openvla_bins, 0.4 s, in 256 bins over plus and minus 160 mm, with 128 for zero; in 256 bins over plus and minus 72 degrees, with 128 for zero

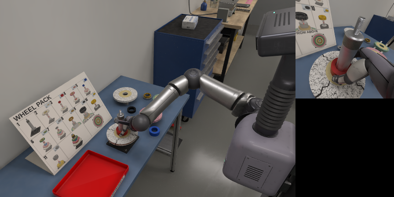R -123 150 1029, -53 66 54, 9 -59 80, 52, tips 12 8 104, 19 75 105, 5 71 106, -8 34 55. Base. Camera 806, 0 -81 -59

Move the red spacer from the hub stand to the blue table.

128 128 128 128 128 128 109 129 137 126 128 122 128 128 125 127 128 128 126 128 128 128
